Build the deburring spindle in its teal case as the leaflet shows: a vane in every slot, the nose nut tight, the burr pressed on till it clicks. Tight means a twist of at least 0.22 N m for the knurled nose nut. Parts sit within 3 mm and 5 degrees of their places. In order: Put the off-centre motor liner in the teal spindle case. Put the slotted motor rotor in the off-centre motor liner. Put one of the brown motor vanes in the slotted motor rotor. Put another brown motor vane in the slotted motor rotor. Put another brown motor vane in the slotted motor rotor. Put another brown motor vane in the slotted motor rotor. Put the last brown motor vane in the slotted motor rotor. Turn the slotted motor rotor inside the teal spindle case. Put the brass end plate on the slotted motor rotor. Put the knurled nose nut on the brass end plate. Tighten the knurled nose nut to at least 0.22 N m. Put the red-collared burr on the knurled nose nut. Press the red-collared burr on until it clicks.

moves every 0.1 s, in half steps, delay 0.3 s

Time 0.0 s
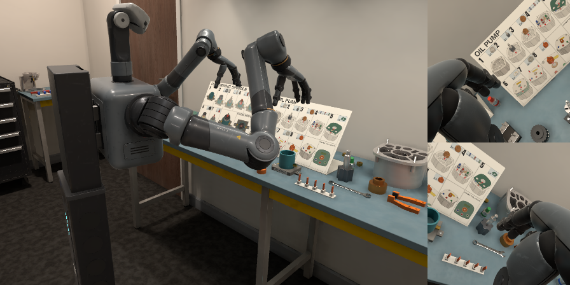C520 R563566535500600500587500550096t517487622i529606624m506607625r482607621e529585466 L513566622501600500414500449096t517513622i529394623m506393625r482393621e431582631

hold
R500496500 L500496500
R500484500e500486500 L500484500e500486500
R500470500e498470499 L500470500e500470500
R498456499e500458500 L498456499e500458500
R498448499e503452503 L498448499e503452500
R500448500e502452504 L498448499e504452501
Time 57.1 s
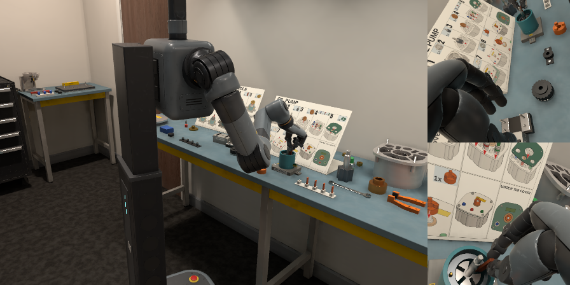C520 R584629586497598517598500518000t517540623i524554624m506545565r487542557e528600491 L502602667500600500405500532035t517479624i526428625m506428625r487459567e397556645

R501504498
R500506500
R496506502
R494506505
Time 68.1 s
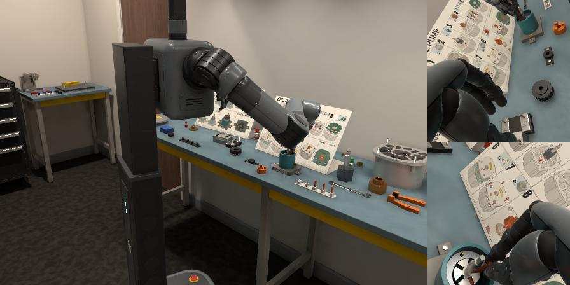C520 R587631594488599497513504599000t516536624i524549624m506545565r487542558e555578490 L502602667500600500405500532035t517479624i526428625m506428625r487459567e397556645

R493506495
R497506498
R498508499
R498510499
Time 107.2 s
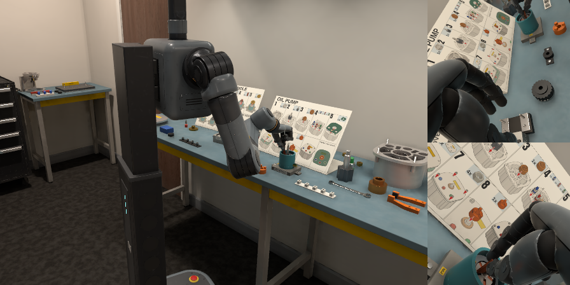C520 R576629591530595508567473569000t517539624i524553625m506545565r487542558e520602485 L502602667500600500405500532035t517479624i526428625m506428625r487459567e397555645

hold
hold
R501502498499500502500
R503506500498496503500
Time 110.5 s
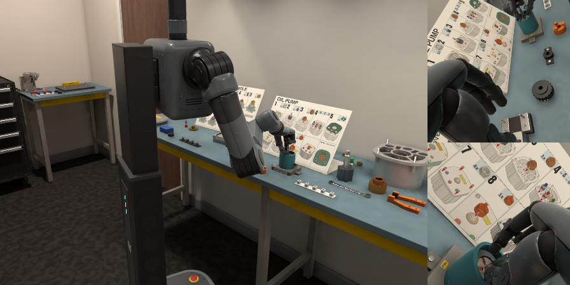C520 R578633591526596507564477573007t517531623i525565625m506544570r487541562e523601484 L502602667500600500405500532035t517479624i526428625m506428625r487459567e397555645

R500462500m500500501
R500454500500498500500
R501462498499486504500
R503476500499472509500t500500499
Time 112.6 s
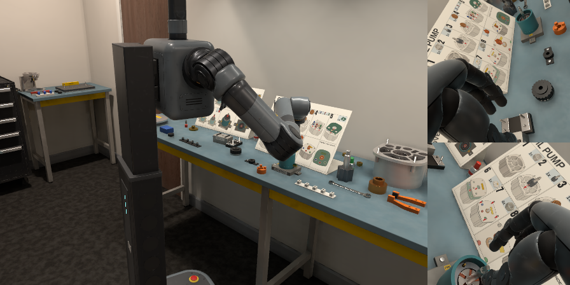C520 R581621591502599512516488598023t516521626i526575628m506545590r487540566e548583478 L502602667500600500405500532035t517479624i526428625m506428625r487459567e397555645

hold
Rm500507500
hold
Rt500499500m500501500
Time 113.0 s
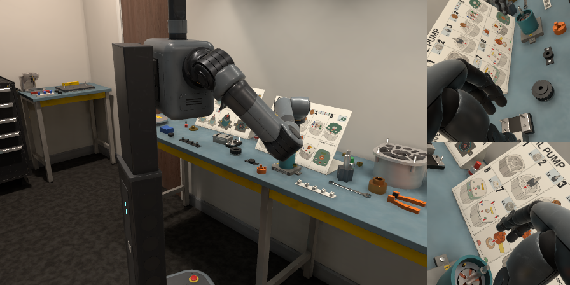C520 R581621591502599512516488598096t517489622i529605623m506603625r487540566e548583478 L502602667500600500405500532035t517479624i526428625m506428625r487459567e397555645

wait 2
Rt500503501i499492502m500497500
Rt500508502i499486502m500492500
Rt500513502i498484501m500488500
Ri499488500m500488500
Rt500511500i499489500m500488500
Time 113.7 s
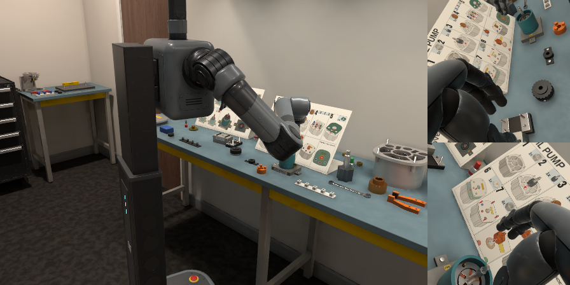C520 R581621591502599512516488598096t517488622i529602624m506605625r487540566e548583478 L502602667500600500405500532035t517479624i526428625m506428625r487459567e397555645

Rt500509500i499488500m500488500
Rt500510500i499488500m500488500
Rt500510500i499488500m500488500
Rt500509500i499488500m500488500
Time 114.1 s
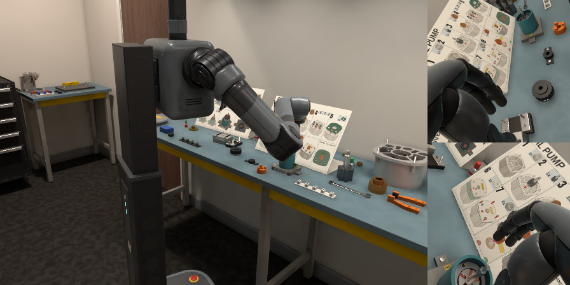C520 R581621591502599512516488598067t517503624i527584625m506590625r487540566e548583478 L502602667500600500405500532035t517479624i526428625m506428625r487459567e397555645

Rt500509500i499494500m500488500
Rt500509500i499494500m500489500
Rt500510500i500497500m500495500
Rt500501500m500499500
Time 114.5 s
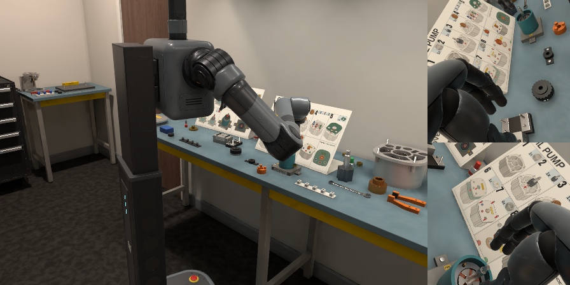C520 R581621591502599512516488598041t517514624i526569625m506574625r487540566e548583478 L502602667500600500405500532035t517479624i526428625m506428625r487459567e397555645

Rt500505499i500497499m500496499r500500499
Ri500500499m500498500r500500501
Ri500499500m500499500
Rt500505499i500498500m500499499r500500499
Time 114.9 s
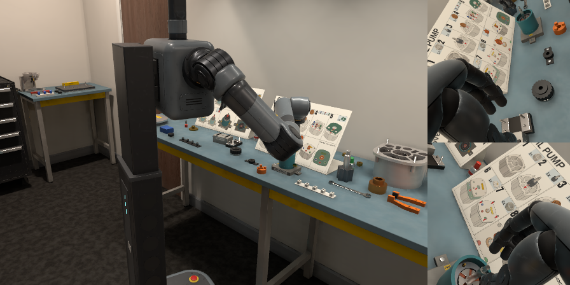C520 R581621591502599512516488598028t517522624i525565625m506567625r487540566e548583478 L502602667500600500405500532035t517479624i526428625m506428625r487459567e397555645

Rt500507499i500497500m500498499r500500497
R500502500t499500500i500501500m500500501r500501500
R500510500t500499500i500502500m500500501r500500501
R500520500t500498501i500503500m500501500r500500502
R500532500
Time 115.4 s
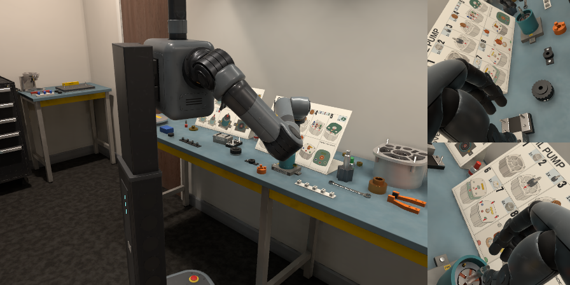C520 R581621591502599512516488598018t517529623i525562624m506564624r487540565e548583478 L502602667500600500405500532035t517479624i526428625m506428625r487459567e397555645

R498538499m500501500
R498536499
R501526498t500503500i500498500m500498500
R500514500t500505500i500496500m500495500
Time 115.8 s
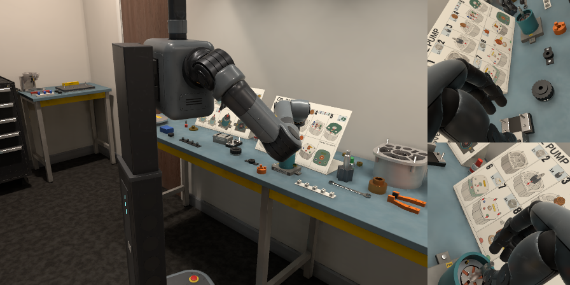C520 R581625591502599512516488598020t517528623i525565624m506565624r487540567e547584478 L502602667500600500405500532035t517479624i526428625m506428625r487459567e397555645

R500506500t500505500
R500500500t500505500i500496500m500495500
Rt500504500i500496500m500495500
Rt500504500i500496500m500495500
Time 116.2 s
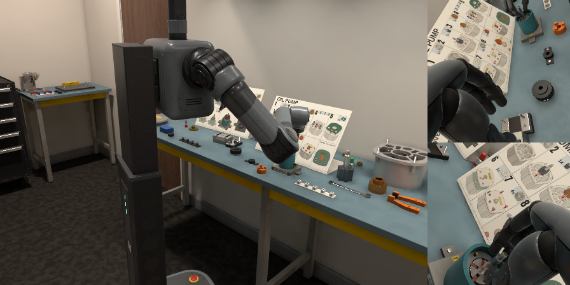C520 R581631591502599512516488598016t517530624i525563624m506563624r487540567e545586478 L502602667500600500405500532035t517479624i526428625m506428625r487459567e397555645

Rt500504500i500496500m500495500
Rt500501500i500496500m500495500
Rt500502499i500499500m500500499
Rt500506498i500498499m500499499r500500498
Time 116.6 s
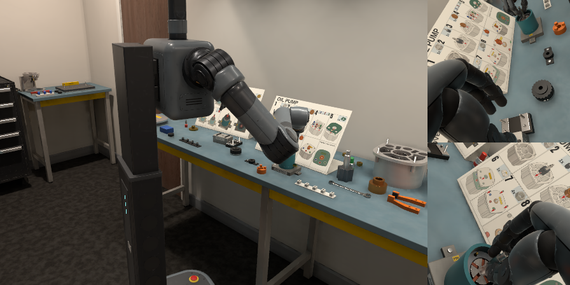C520 R581631591502599512516488598006t517535624i525559624m506557625r487540567e545586478 L502602667500600500405500532035t517479624i526428625m506428625r487459567e397555645

R500500500500502500500t501508498r500500497
R500500500500522500500i500497499m500498500
R499500502500544500500i500496498m500498499r500500497
R499500502500554500500t501506498i500494498r500500497
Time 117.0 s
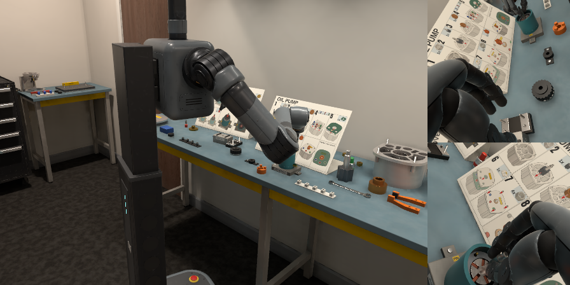C520 R581631591502599512516488598003t517536624i524558625m506554624r487540566e545586478 L502602667500600500405500532035t517479624i526428625m506428625r487459567e397555645

R499498502501556498500r500500497
R500498503501558498500r500500497
R500498503500558500500t502506498r500500497
R500498503500556500500
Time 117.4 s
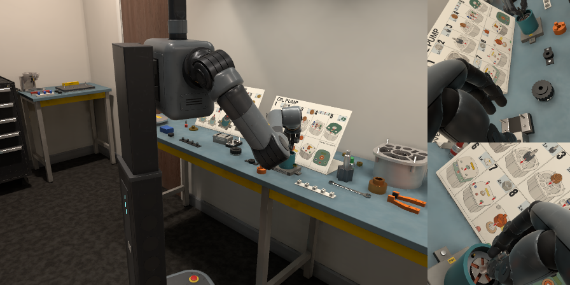C520 R581631591504599511541488591000t516539623i524558624m506552623r487540562e538592480 L502602667500600500405500532035t517479624i526428625m506428625r487459567e397555645

R499498502498556499500r500501498
R499498502498556499500
R500498503500556497500e473512552
R500500503500558500500r500501499e497502547
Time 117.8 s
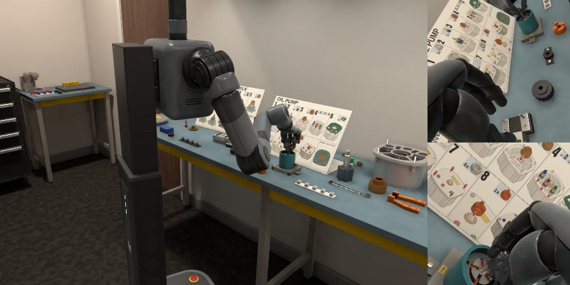C520 R581631591508599508574488567000t516538623i524558624m506552623r487540559e526600488 L502602667500600500405500532035t517479624i526428625m506428625r487459567e397555645

R500500503500554500500e516492540
R502498501498534499500
hold
hold
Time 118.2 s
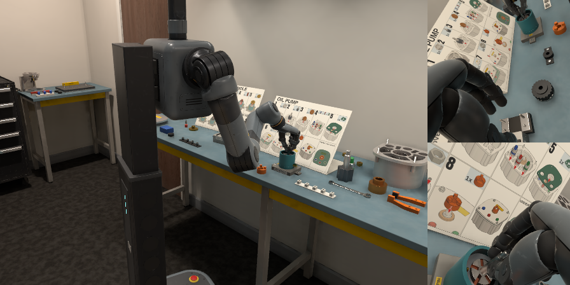C520 R581631591511599504594488531000t516539623i524558625m506552623r487542557e521603498 L502602667500600500405500532035t517479624i526428625m506428625r487459567e397555645

hold
R498500499500506500500e507498500
R497500500500514500500e511496505
R496500499500516500500e510496510
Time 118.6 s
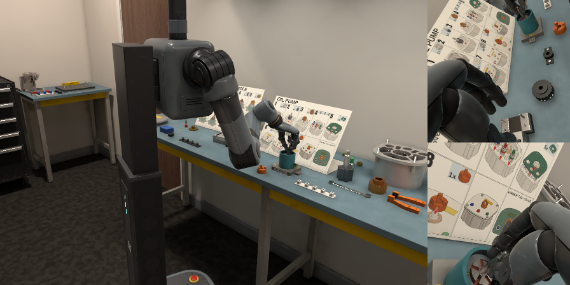C520 R581631591512599502598488517000t516539623i524558624m506552623r487542557e522602502 L502602667500600500405500532035t517479624i526428625m506428625r487459567e397555645

R494500501500516500500e509496511
R496500499500518500500
R497500500500516500500e508494513
R498500499500510500500
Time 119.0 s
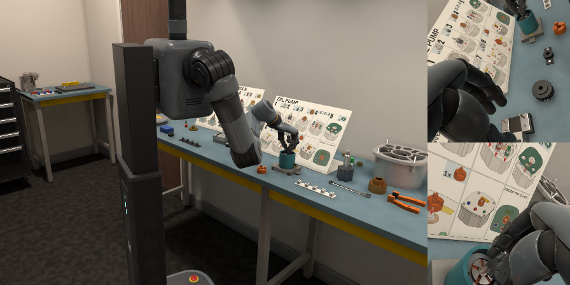C520 R580631591512599501599488509000t516539623i524558624m506552623r487542557e524601503 L502602667500600500405500532035t517479624i526428625m506428625r487459567e397555645

hold
hold
Rt502505499i500496499r500501500e508498496
R500500500500498500500t501502500i500499500r500501500
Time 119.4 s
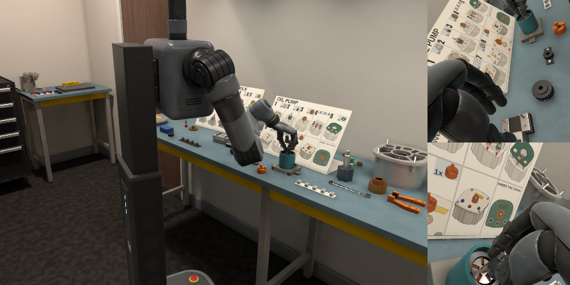C520 R580631591513599500599487498000t516539623i524558624m506552623r487542557e526601505 L502602667500600500405500532035t517479624i526428625m506428625r487459567e397555645

Rt500499500i500501500m500501500r500499500
Rt500499500i500501500m500502500r500499500e507496497
Rt500498500i500502500m500503500
Rt500498500i500502500m500503501
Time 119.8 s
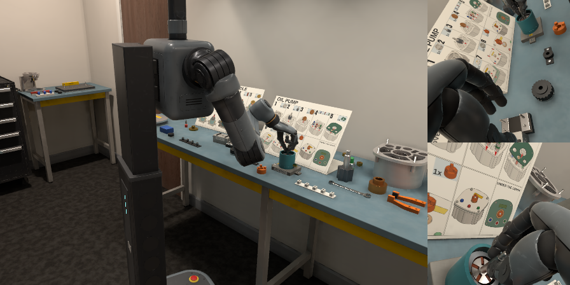C520 R580631591513599500599487499000t517538623i524558625m506552623r486543557e527600505 L502602667500600500405500532035t517479624i526428625m506428625r487459567e397556645

Rt500494500i501505500m500508501r500500502
Rt500493500i501505500m500509501r500499505
Rm500508501r500499505
Rr500499506
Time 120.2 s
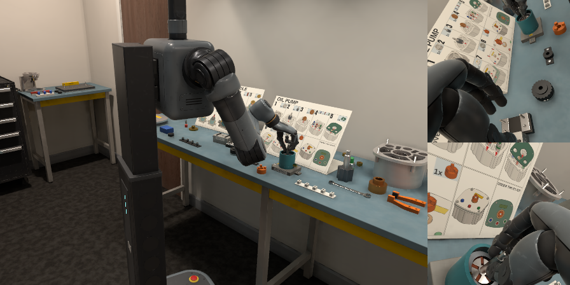C520 R580631591513599500599487499005t516536624i525560625m506555623r487542557e528600505 L502602667500600500405500532035t517479624i526428625m506428625r487459567e397555645

R500498500t500498500m500502500r500499505 L500498500
R500484500t500493500i501506500m500507500e513494499 L497492508500496500500
R500468500t501488500i501511500m500512500r500500502e517492500 L492484519500490500500
R500450497500498500500t501484500i501516500m500516500e516492501 L480486542500480500500
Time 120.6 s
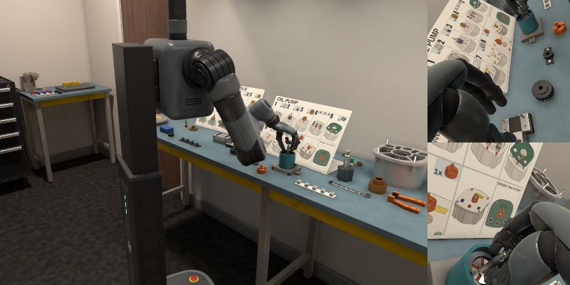C520 R580631591513599500599487499019t516529623i525565625m506564624r487541562e528600505 L502602667500600500405500532035t517479624i526428625m506428625r487459567e397555645

R499434494499494502500t500482500i502517500m500517500 L469490569500468500500
R500420483499488502500t500484500i501515500m500515500 L459496594500452500500
R502414470499482502500m500510500 L453498606501438498500
R504420452500478503500 L451500609501430498500
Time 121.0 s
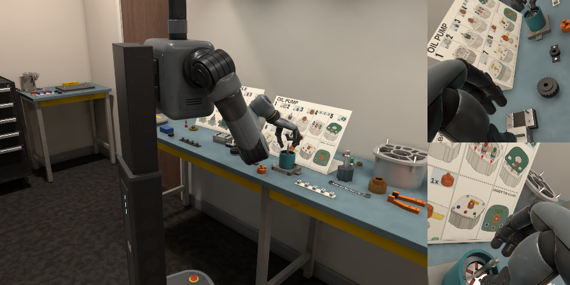C520 R580625591513599500599487499041t517518624i526576625m506576625r487540566e530599505 L500600671501600500403501525035t517479624i526428625m506428625r487459567e396555644

R505430437500474503500e515494440 L453500606501424498500
R507442417498468503500e509492416 L455500603503422500500
R507454402498464503500e497490400 L457504600504422498500
R508466391499458504500 L457510600504422498500
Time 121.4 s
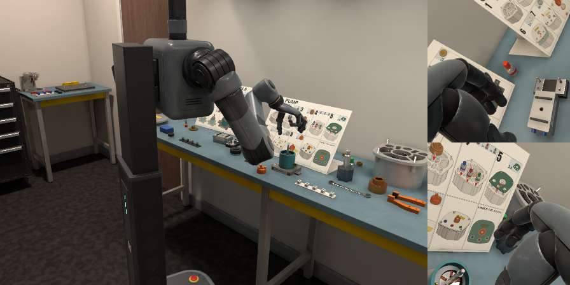C520 R580607585511599501599489512071t517503624i528590625m506591625r487540566e533597500 L490599693502600499402502482035t517479624i526428625m506428625r487459567e392557640

R507474381498454506500 L457518597504422501500
R508482374497452505500 L460532592504426501500
R509490372496450502500 L464544587504430501500
R508496374496450502500 L469556576504436501500
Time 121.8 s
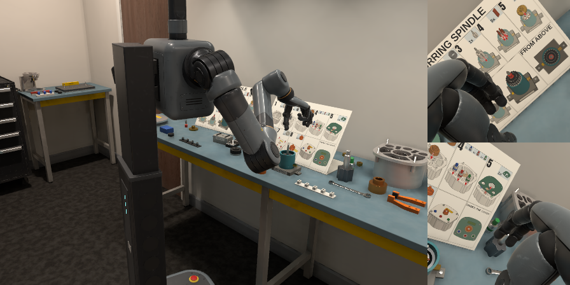C520 R581597565508600503592492538072t517502624i528590625m506591625r487540566e533595479 L480600715503600501427503431035t517479624i526428625m506428625r487459567e393559639

R508500374495452504500e431466418 L477568562504442501500
R509502372495454504500e436472441 L482580546504448501500
R510502370495456504500e448476456 L488586535504454501500
R511502372496460502500 L493582520504464501500
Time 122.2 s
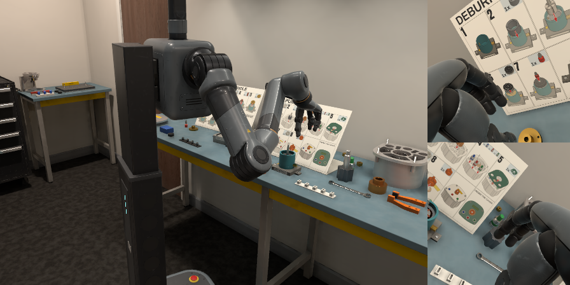C520 R583594538504600503572495569072t517502624i528590625m506591625r487540566e520588453 L472609733502600504471504404035t517479624i526428625m506428625r487459567e401566643

R511506376496466502500 L499568509502474501500
R508520398498474503500 L502550501502486501500
R504534425498482503500 L500536500
R503538458 L500520500
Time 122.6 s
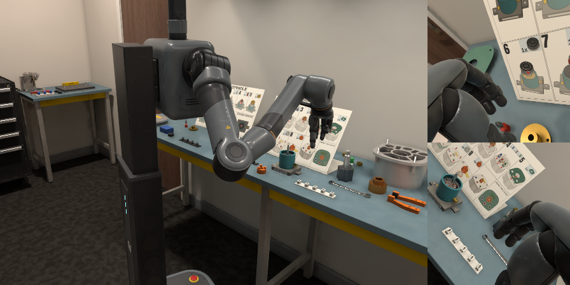C520 R585594510502600502546498589072t517502624i528590625m506591625r487540566e508583442 L468626741500600505505505400035t517479624i526428625m506428625r487459567e411575644

R500532486 L502506501
R501520498499500502500
hold
hold
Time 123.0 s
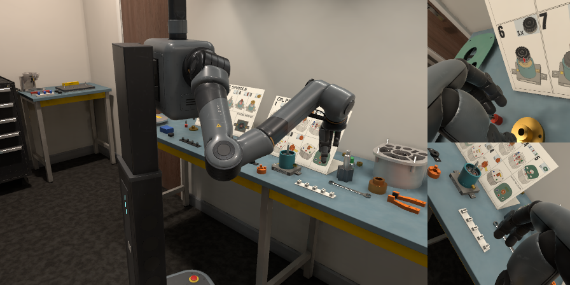C520 R586600494501600501533499595072t517502624i528590625m506591625r487540566e503581440 L468634741499600506511506401035t517479624i526428625m506428625r487459567e414579643

hold
L497514500
L497532500e504504501
L498552503
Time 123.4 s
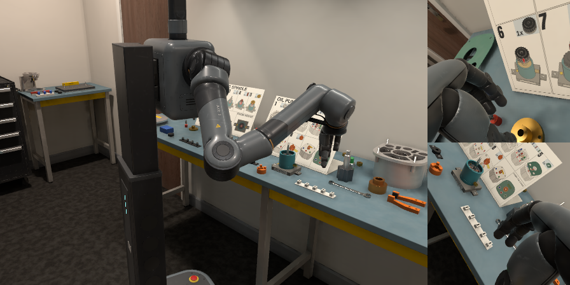C520 R586602493500600500533500595072t517502624i528590625m506591625r487540566e502582440 L468635742499600506511506401035t517479624i526428625m506428625r487459567e414579643

L497562505
L499558502
L500540500
L498520499
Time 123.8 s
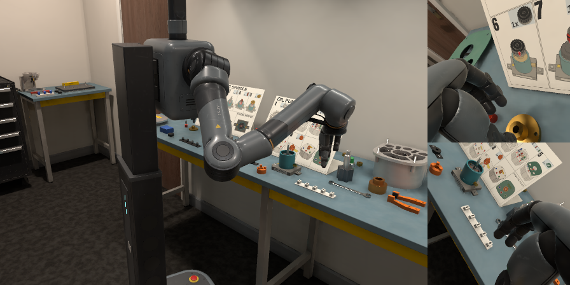C520 R586602493500600500533500595072t517502624i528590625m506591625r487540566e502582440 L468641742499600506511506401035t517479624i526428625m506428625r487459567e416580643

hold
hold
Lt500497500i500504500m500503500
Lt500494500i499506500m500505500
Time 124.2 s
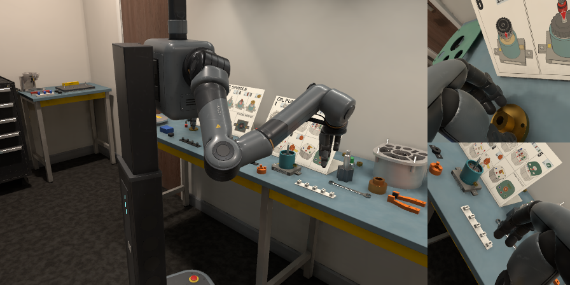C520 R586602494500600500533500595072t517502624i528590625m506591625r487540566e502582440 L468650742499600506511506401035t517479624i526428625m506428625r487459567e419583642

Lm500505500
L500500500t500495500i499506500m500505500
Lt500496500i499506500m500505500
Lt500496500i499506500m500505500
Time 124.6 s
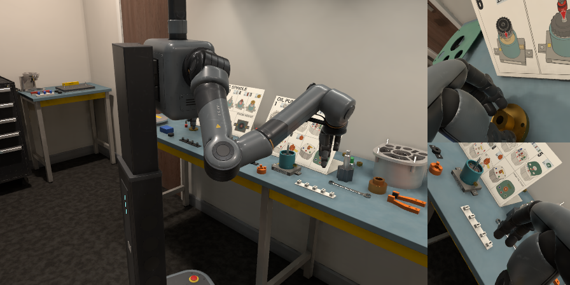C520 R586602493500600500533500595072t517502624i528590625m506591625r487540566e502582440 L468650742499600506511506401027t517475624i525432625m506431625r487459567e419583642

Lt500501500i499506500m500505500
Li500501499m500505500
Lm500505500
Lt500498500i500504499m500501500
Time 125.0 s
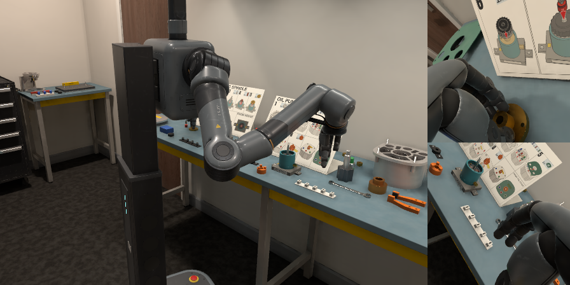C520 R586602493500600500533500595072t517502624i528590625m506591625r487540566e502582440 L468650742499600506511506401018t517472624i525437625m506437625r487459567e419583642

Lt501491498i499507499m500502498r500500499
Lt501488498i499508499m500503498r500500497
L500498500t501488497m500504498
L500486500t501487497i499508497m500504498r500500497
